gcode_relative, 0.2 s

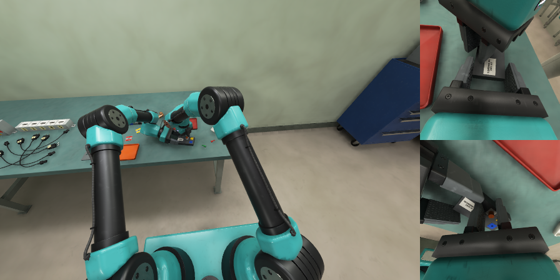R 681 81 33, 5 4 -100, 66 -75 0, 24. L 669 129 26, -21 -91 -37, -97 22 0, 60. Camera 48 -9 698, 65 -7 -75, -11 -99 0

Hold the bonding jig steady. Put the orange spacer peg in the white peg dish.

T1 G91 G1 X0.0 Y0.0 Z0.0 A0.0 B0.0 C0.0 S23.8
T2 G91 G1 X0.0 Y0.0 Z0.0 A0.0 B0.0 C0.0 S45.0
